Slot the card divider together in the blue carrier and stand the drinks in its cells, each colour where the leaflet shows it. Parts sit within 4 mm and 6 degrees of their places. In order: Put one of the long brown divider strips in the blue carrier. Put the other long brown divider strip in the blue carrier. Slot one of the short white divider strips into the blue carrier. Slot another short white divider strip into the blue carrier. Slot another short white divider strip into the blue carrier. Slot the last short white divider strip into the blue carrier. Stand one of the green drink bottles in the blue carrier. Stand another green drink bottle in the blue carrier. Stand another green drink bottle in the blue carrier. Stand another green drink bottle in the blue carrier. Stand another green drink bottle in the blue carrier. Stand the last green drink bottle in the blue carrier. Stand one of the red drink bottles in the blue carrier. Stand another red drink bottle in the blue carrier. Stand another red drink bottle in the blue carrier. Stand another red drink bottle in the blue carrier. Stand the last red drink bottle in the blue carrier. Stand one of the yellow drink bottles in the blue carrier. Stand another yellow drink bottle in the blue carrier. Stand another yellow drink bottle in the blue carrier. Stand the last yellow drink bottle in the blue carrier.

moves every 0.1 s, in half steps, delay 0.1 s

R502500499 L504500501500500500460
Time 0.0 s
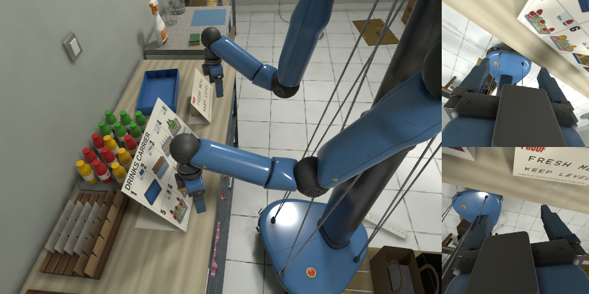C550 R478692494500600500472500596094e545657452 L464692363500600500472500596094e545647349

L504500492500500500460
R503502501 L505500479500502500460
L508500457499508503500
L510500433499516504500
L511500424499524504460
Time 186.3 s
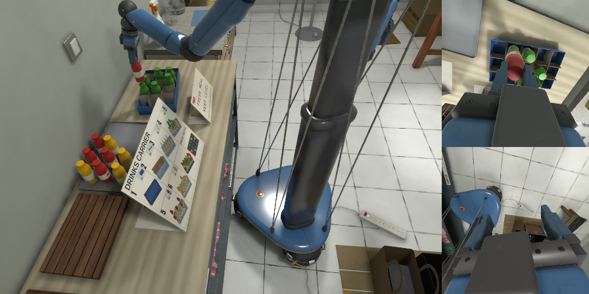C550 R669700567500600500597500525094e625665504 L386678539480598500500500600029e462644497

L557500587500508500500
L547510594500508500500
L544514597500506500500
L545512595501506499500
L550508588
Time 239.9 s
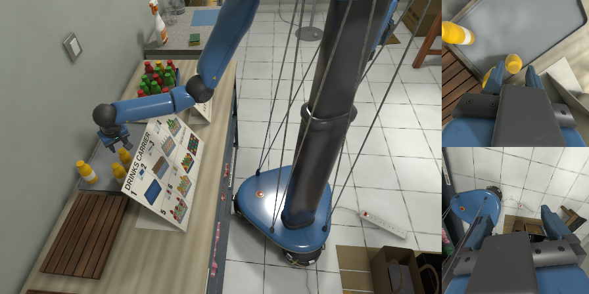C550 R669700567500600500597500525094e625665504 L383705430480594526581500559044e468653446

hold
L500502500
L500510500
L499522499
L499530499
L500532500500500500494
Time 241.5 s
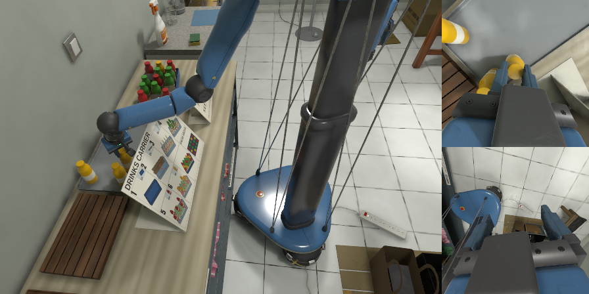C550 R669700567500600500597500525094e625665504 L382713430481595526581500559029e467653446

L488460522
L475458546
L459466570
L451476587
L449486597500498500500
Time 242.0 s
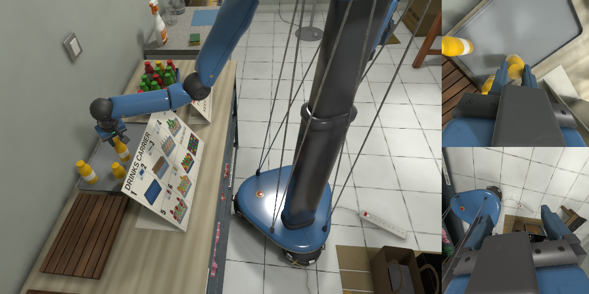C550 R669700567500600500597500525094e625665504 L377704440481595526580500559029e464651449

L449490597500496500500
L452490597500490500500
L453490598501484501500
L458490600501478501500
L462490599500472500500
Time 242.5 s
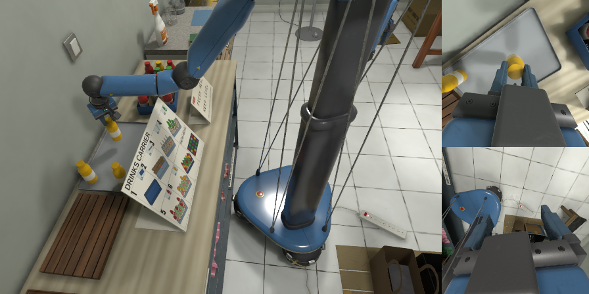C550 R669700567500600500597500525094e625665504 L363701467479595525576500565029e455647460

L466488600500470500500
L472486603500470500500
L480482603501472501500
L490480605501476501500
L503474603500482500500
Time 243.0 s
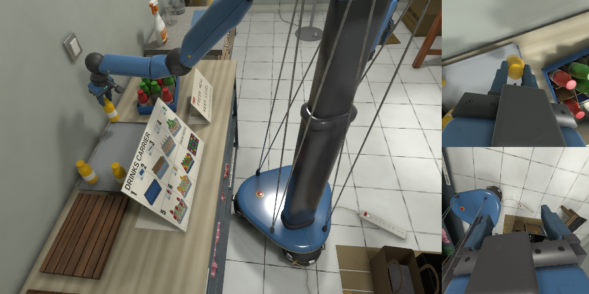C550 R669700567500600500597500525094e625665504 L355698495473595518556500583029e450641473

L514468601500488500500
L526464598500492500500
L538460594500494500500
L550458588500494500500
L556458583501490501500
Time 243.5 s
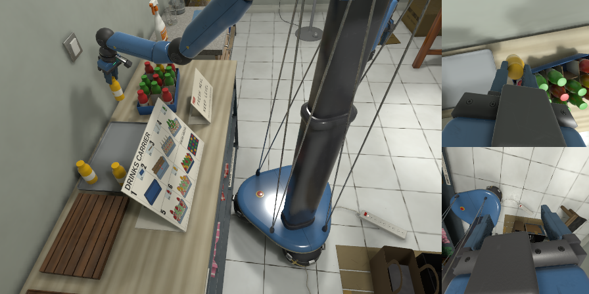C550 R669700567500600500597500525094e625665504 L359690523471595514545500589029e451640487

L557462581501484501500
L555466586501478499500
L544474594501478499500
L534484598500480500500
L538496594500484500500
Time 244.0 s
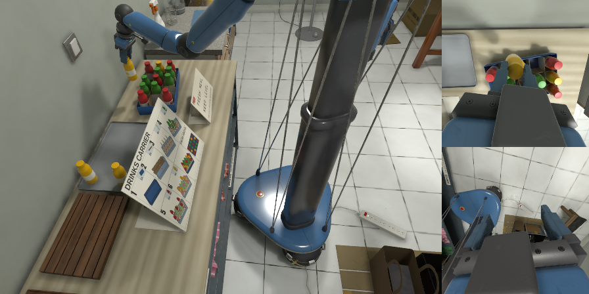C550 R669700567500600500597500525094e625665504 L374680547469594510530500595029e458641499

L543500584500490500500
L537502558
L525500534
L513500513
L503498503
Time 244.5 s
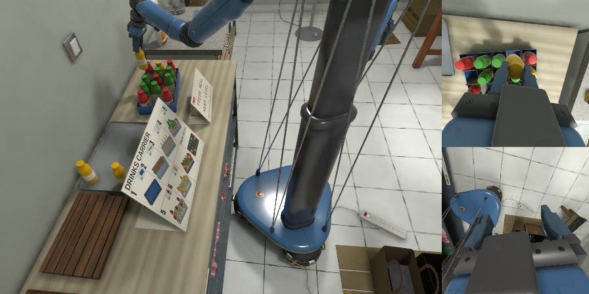C550 R669700567500600500597500525094e625665504 L383681566468595507522500597029e461636509

hold
L500500500500498500500
hold
hold
L501510499
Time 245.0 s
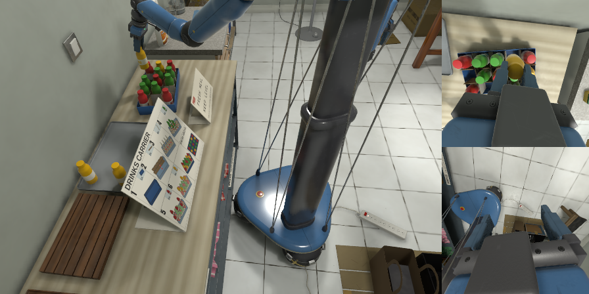C550 R669700567500600500597500525094e625665504 L384681567468595507522500598029e461636510

L501526499
L500554497
L499576499
L500590500
L500594500
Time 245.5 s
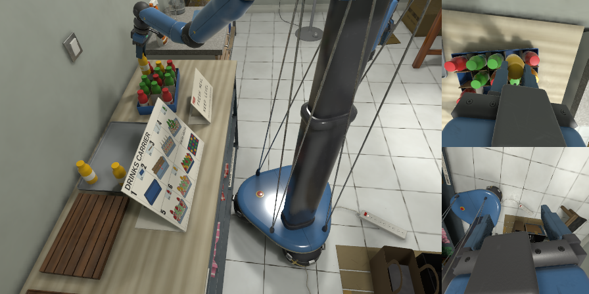C550 R669700567500600500597500525094e625665504 L384692567468595507522500598029e462637509

L500582500
L501564499
L500540500
L501522499500500500515
L500506500
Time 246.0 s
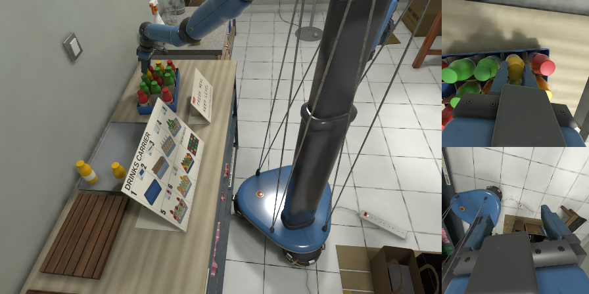C550 R669700567500600500597500525094e625665504 L384713567468595507522500598029e459633512

hold
hold
hold
hold
hold
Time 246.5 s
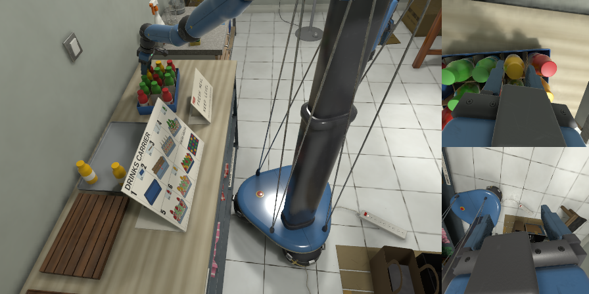C550 R669700567500600500597500525094e625665504 L384713567468594507522500598044e459632512

hold
L500478500
L500454497
L499438479
L495432455500498500500
L492444426500494500500
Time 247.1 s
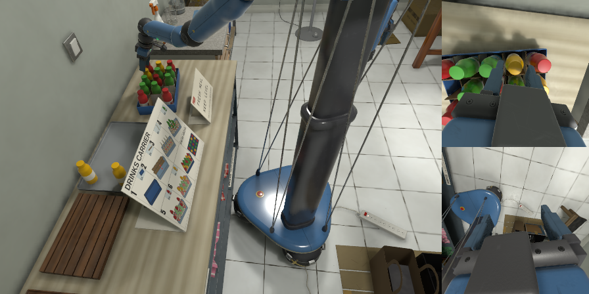C550 R669700567500600500597500525094e625665504 L383705565468594507522500598044e462637509

L491462402500490497500
L490478390500486497500
L487484387499482499500
L489492388499480499500
L490496387499478499500
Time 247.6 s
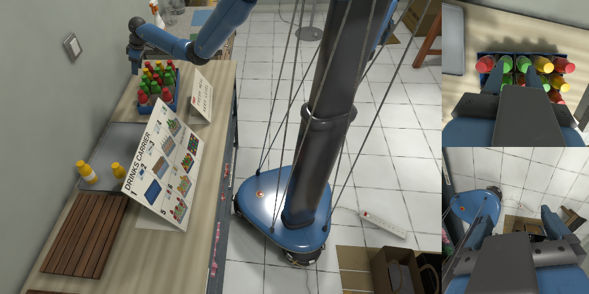C550 R669700567500600500597500525094e625665504 L381695539469595504511500599044e466648494

L492500388499478499500
L492500388499478499500
L493502387500478497500
L494506388500478497500
L494506388499478499500
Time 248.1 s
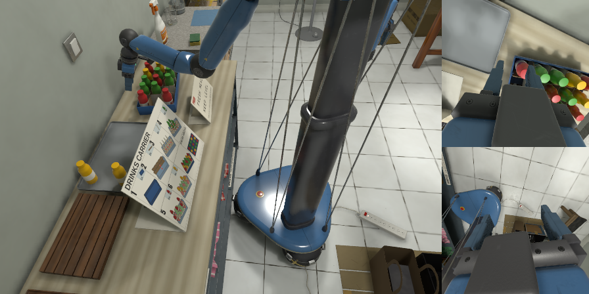C550 R669700567500600500597500525094e625665504 L379694509470595498491499600044e469654481

L497508388499480499500
L499508390500480497500
L499510390500478497500
L499510390499478499500
L500510388500478500500
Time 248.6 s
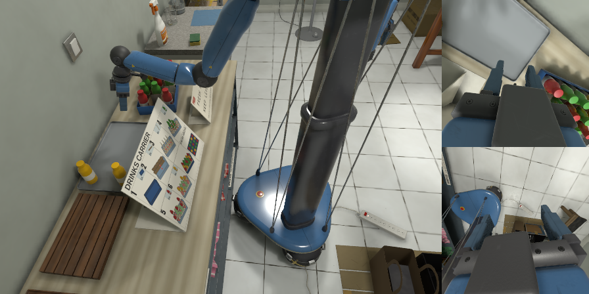C550 R669700567500600500597500525094e625665504 L378697478473596492471500596044e471656471

L503510388500480500500
L504512390500480497500
L504512390500478497500
L504512390499480499500
L504514390500482500500
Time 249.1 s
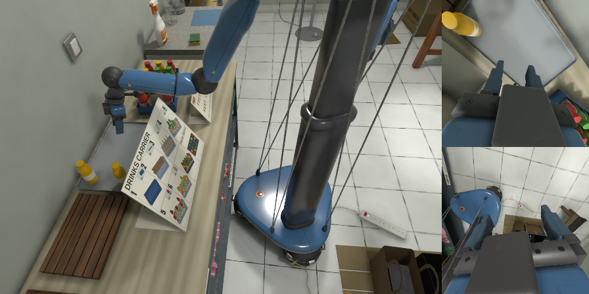C550 R669700567500600500597500525094e625665504 L379700447477597488452500588044e471656461

L503512391500486500500
L504512395500490500500
L505512405500494500500
L504510429
L502506456
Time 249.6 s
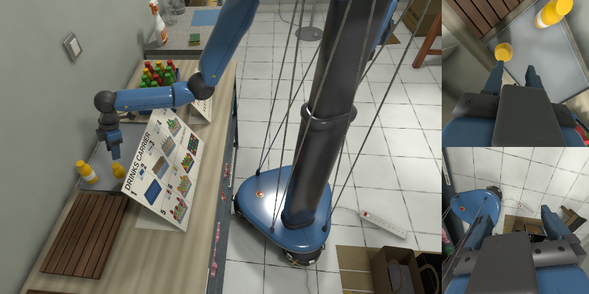C550 R669700567500600500597500525094e625665504 L380704418479597486442499582044e468654451

L500502480
hold
hold
hold
L501510499
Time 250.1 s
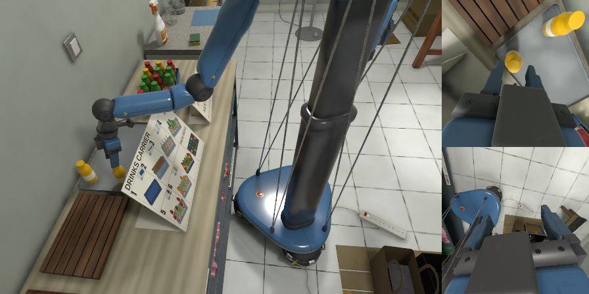C550 R669700567500600500597500525094e625665504 L380705412479597485442500581044e467653448

L500522497
L500530497
L500532500500500500494
L500526500
L500518500
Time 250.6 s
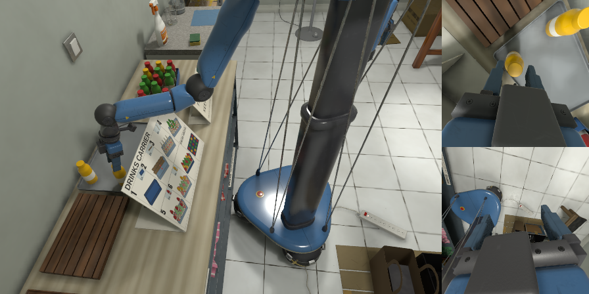C550 R669700567500600500597500525094e625665504 L380711412479597485442500581044e467653448

L500508500500500500494
L500502500500500500494
L500498500500500500494
L500498500500500500494
L500500500500500500494
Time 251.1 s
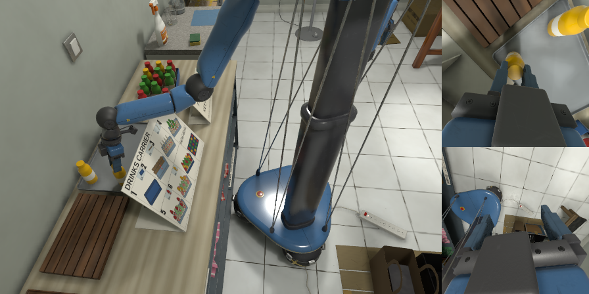C550 R669700567500600500597500525094e625665504 L380713412479597485442500581030e467653448

hold
L500496500
L500484500
L497468503
L486462520
L470464543
